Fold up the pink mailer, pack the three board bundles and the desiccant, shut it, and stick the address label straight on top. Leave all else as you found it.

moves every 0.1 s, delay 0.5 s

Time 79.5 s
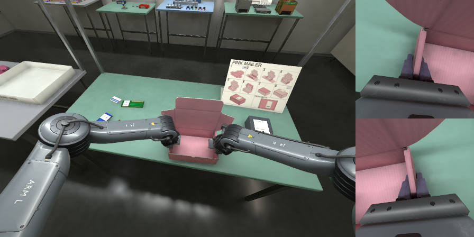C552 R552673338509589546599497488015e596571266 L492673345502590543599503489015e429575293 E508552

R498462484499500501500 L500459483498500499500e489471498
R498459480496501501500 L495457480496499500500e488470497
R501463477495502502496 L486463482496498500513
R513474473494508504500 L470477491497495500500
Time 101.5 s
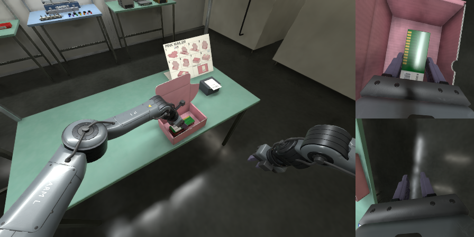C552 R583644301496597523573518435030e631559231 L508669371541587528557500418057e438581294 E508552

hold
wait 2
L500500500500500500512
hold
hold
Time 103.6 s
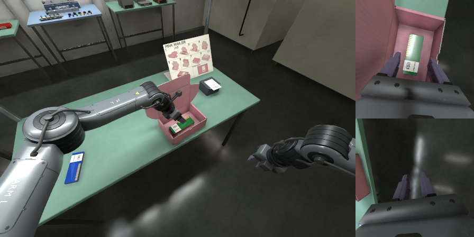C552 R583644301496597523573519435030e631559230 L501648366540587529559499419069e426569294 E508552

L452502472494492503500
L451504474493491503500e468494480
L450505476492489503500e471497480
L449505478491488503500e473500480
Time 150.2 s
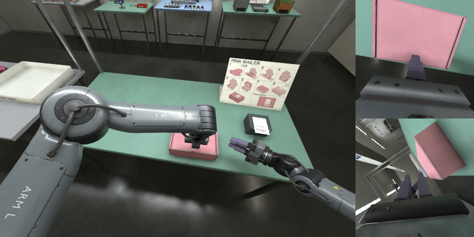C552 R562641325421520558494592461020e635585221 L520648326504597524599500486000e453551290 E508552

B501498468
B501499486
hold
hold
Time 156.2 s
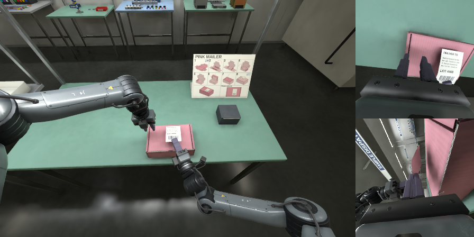C552 R495645330461500592500600500000e591622250 L465644344508599510599491505030e410549288 E508552

R500502500 L502500500499500500500
R500508500 L514501502497500502500
R500515500 L527501504495500505500
R501518500 L533502505494500506500
R501516500 L533503504494500505500
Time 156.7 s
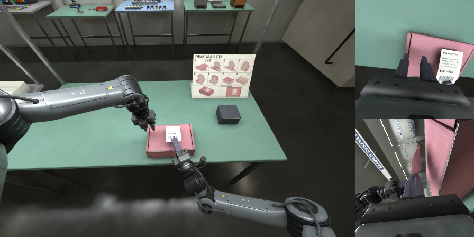C552 R495645330461500592500600500000e592621250 L465644344508599510599491505030e410549288 E508552

R499511499 L533507504497500503500
L534513505
L534516506
L532516506
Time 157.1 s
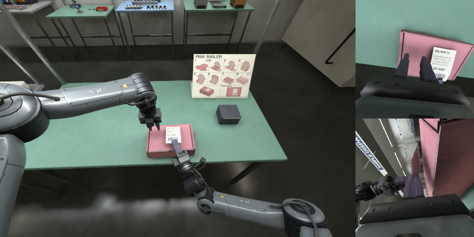C552 R495650330461500592500600500000e591623249 L472644346504600504600496505030e419550290 E508552

L519516504
L506516501
R499500500 L499517501
R500499500500500500513 L499516501
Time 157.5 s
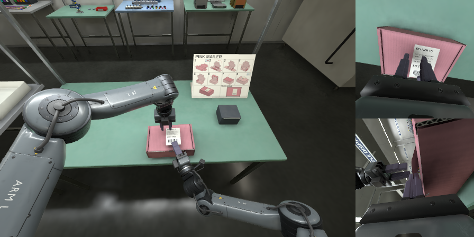C552 R495653330461500592500600500000e589625248 L487648348500600500600500506030e440554292 E508552

R501498500 L500510500
R501497499
hold
R501500499
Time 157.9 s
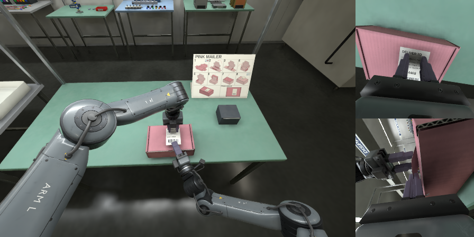C552 R495653330461500592500600500000e589625248 L494655349500600500600500506030e451561292 E508552

hold
R502499498 L500505498
R505499491 L501500495
R508499482 L501494492
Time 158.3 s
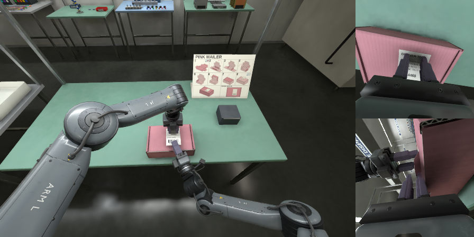C552 R495653330461500592500600500013e590625248 L494658349500600501600500506030e451563292 E508552

R509498478e510499494 L501490490
R508495480 L500489490
R507488484 L500495487
R506484485 L501502483
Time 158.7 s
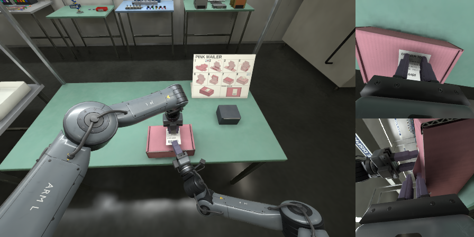C552 R495652329461500592500600500013e590625248 L494658349500600501600500506030e451563292 E508552

R504488490 L501511486
L501516493
L500511499
L499504500
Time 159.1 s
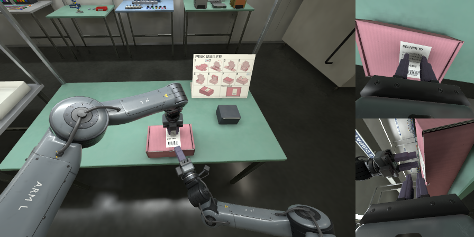C552 R499650320461501592500600499013e595625245 L494654345500600501600500506030e447560293 E508552

L500497496
L500490491e494489499
L501490483
L501498477
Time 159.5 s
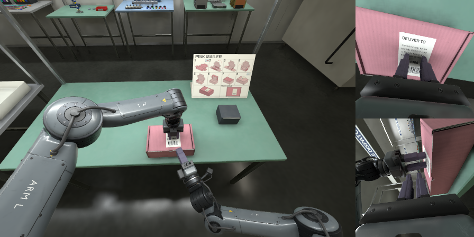C552 R500646317461501592500600500013e598624244 L495658340500600501600500505030e443561293 E508552

L500509482
L500515492
L500511498
L501503500
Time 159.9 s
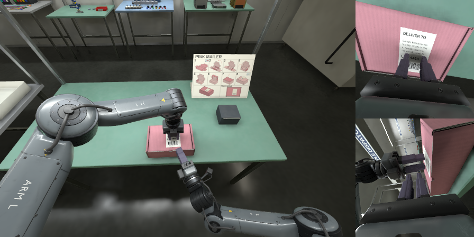C552 R500646317461500592500600500013e598624244 L495655337500600501600500506030e442559293 E508552

L501492500
L500481500
L500483501
hold
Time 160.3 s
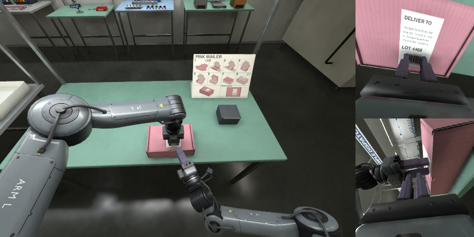C552 R500646317461500592500600500013e598624244 L495658331500600501600500506030e438559293 E508552

hold
L500500499
hold
hold
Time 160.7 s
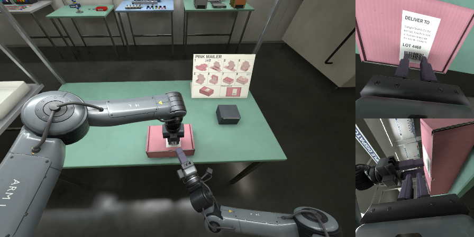C552 R500646317461500592500600500013e598624244 L495653331500600501600500506030e438556293 E508552

R512493501500500500516 L482493495500500500513
R524486501500500500532 L464487490500500500526
R527483502e526480495 L457484489
R527483502500500500540e525479495 L458484488500500500538
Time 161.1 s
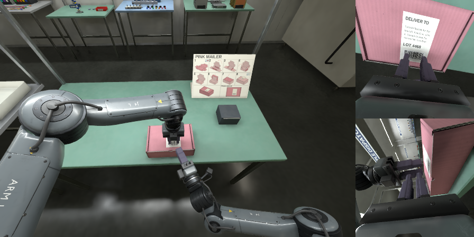C552 R500646317461500592500600500013e598624244 L495653331500600500600500505030e437556293 E508552

R528482502500500500540e525479492 L458484489e459486487
R528483501500500500540e525480490 L458485488499500500522e460486486
R527483501500500500533e524480488 L458484488
R527483502500500500535e523479487 L457484488499500500513
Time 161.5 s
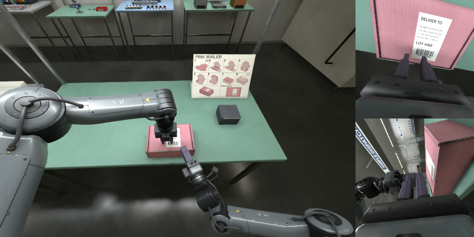C552 R507643317461500592500600500013e603621242 L485649328500600501600500506037e429553292 E508552

R527483502e522479486 L458484489
R526485502e520480485 L461486490
R516491501e511488491 L476492493500500501500
L492497497
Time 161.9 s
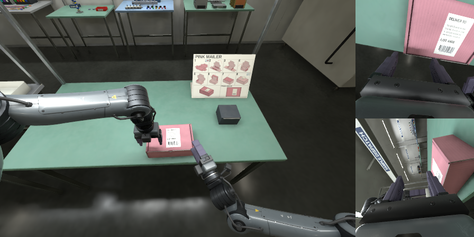C552 R519635318461501592500600500066e614611239 L466642323500600500600500505081e410547287 E508552

hold
hold
R500500500
hold
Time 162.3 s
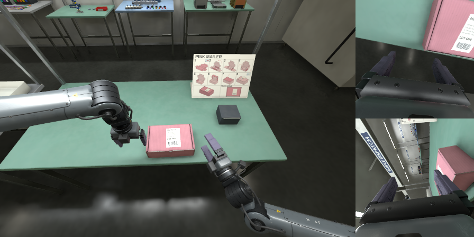C552 R531628319461501592500600500094e624602233 L449635319501600500600499506094e393544278 E508552

hold
hold
hold
hold
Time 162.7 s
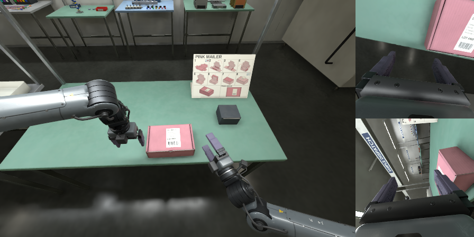C552 R531628319461500592500600500094e625601232 L448635318500600500600500505094e391543277 E508552

hold
hold
hold
hold
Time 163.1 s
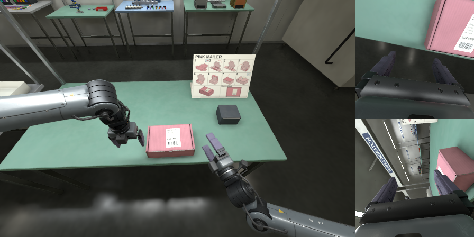C552 R531628319461500592500600500094e625601232 L448635318500600500600500505094e392543277 E508552

hold
hold
hold
hold
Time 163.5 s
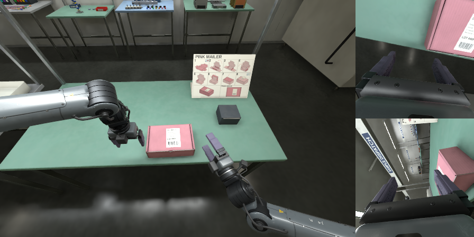C552 R531628319461500592500600500094e625601232 L448635318500600500600500506094e392543277 E508552

done
